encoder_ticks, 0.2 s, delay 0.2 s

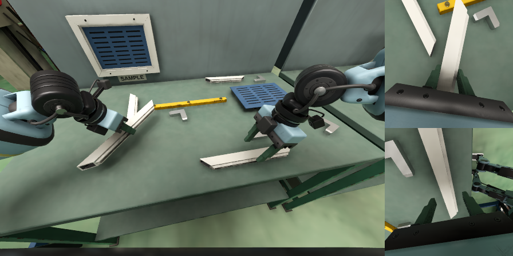R joints -20 133 49 120 -60 59 133, 435 -190 75, -5 25 -97, -98 -20 0, 64. L joints 99 56 -59 122 -109 87 37, 516 229 73, 39 -17 -90, -41 -91 0, 38. Torso joints 351. Base. Head 0 47. Camera 213 0 402, 68 0 -73, 0 -100 0
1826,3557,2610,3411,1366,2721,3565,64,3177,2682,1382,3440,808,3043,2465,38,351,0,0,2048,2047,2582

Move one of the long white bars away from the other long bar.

1827,3557,2611,3412,1367,2722,3565,64,3177,2765,1380,3464,755,3095,2708,28,351,0,0,2048,2047,2582
